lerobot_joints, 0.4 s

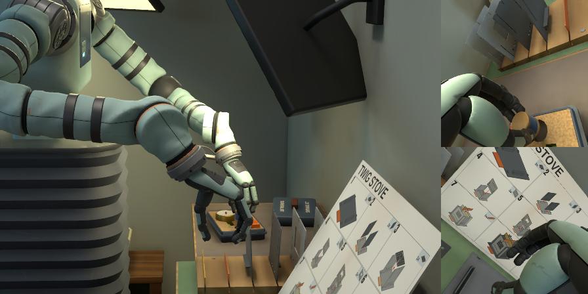R joints -21 69 15 99 84 -56 17, 350 -565 187, 0 0 -100, 100 -9 0, 33, tips 12 17 104, 18 62 105, 3 62 105. L joints 44 18 -66 84 47 -59 41, 422 -61 69, 0 0 -100, -65 76 0, 19, tips 13 -23 104, 18 -55 105, 4 -55 105. Torso joints 357. Camera 286 -1657 568, 6 98 -21, 100 -5 1
{"right_j1.pos": -21.4, "right_j2.pos": 69.0, "right_j3.pos": 14.8, "right_j4.pos": 98.6, "right_j5.pos": 84.2, "right_j6.pos": -55.6, "right_j7.pos": 17.0, "right_grip.pos": 41, "right_thumb_x.pos": 12.2, "right_thumb_y.pos": 16.7, "right_thumb_z.pos": 104.3, "right_index_x.pos": 17.5, "right_index_y.pos": 62.1, "right_index_z.pos": 105.3, "right_middle_x.pos": 3.0, "right_middle_y.pos": 62.0, "right_middle_z.pos": 105.0, "left_j1.pos": 44.3, "left_j2.pos": 18.1, "left_j3.pos": -66.3, "left_j4.pos": 84.5, "left_j5.pos": 47.0, "left_j6.pos": -58.9, "left_j7.pos": 40.7, "left_grip.pos": 24, "left_thumb_x.pos": 13.0, "left_thumb_y.pos": -23.4, "left_thumb_z.pos": 104.0, "left_index_x.pos": 18.3, "left_index_y.pos": -55.1, "left_index_z.pos": 105.4, "left_middle_x.pos": 3.6, "left_middle_y.pos": -55.0, "left_middle_z.pos": 105.1, "t1.pos": 357.3}

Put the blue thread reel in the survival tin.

{"right_j1.pos": -21.4, "right_j2.pos": 69.0, "right_j3.pos": 14.8, "right_j4.pos": 98.6, "right_j5.pos": 84.2, "right_j6.pos": -55.5, "right_j7.pos": 17.0, "right_grip.pos": 41, "right_thumb_x.pos": 12.3, "right_thumb_y.pos": 16.8, "right_thumb_z.pos": 104.3, "right_index_x.pos": 17.6, "right_index_y.pos": 62.6, "right_index_z.pos": 105.4, "right_middle_x.pos": 3.0, "right_middle_y.pos": 62.0, "right_middle_z.pos": 104.9, "left_j1.pos": 44.3, "left_j2.pos": 17.9, "left_j3.pos": -66.4, "left_j4.pos": 84.0, "left_j5.pos": 47.1, "left_j6.pos": -58.5, "left_j7.pos": 40.5, "left_grip.pos": 5, "left_thumb_x.pos": 13.8, "left_thumb_y.pos": -35.7, "left_thumb_z.pos": 100.6, "left_index_x.pos": 17.6, "left_index_y.pos": -46.5, "left_index_z.pos": 103.1, "left_middle_x.pos": 3.9, "left_middle_y.pos": -50.4, "left_middle_z.pos": 103.7, "t1.pos": 357.3}
